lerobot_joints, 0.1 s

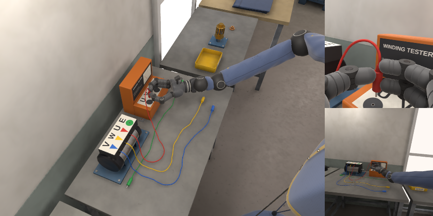R joints 60 37 -96 91 22 6 155, 896 77 148, 54 84 0, 84 -54 1, 5, tips 0 -16 159, 15 9 160, -15 13 161. Torso joints 730. Camera 195 655 1099, 47 -44 -76, -70 -71 -2
{"j1.pos": 59.7, "j2.pos": 36.6, "j3.pos": -96.0, "j4.pos": 91.3, "j5.pos": 21.9, "j6.pos": 6.2, "j7.pos": 154.7, "grip.pos": 3, "thumb_x.pos": 0.0, "thumb_y.pos": -15.9, "thumb_z.pos": 159.0, "index_x.pos": 15.2, "index_y.pos": 9.4, "index_z.pos": 160.3, "middle_x.pos": -15.2, "middle_y.pos": 12.9, "middle_z.pos": 160.5, "t1.pos": 730.0}

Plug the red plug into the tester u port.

{"j1.pos": 59.5, "j2.pos": 36.5, "j3.pos": -96.0, "j4.pos": 91.1, "j5.pos": 22.1, "j6.pos": 6.3, "j7.pos": 154.6, "grip.pos": 0, "thumb_x.pos": 0.0, "thumb_y.pos": 0.1, "thumb_z.pos": 148.0, "index_x.pos": 15.2, "index_y.pos": -3.1, "index_z.pos": 151.9, "middle_x.pos": -15.2, "middle_y.pos": -2.1, "middle_z.pos": 151.5, "t1.pos": 729.9}
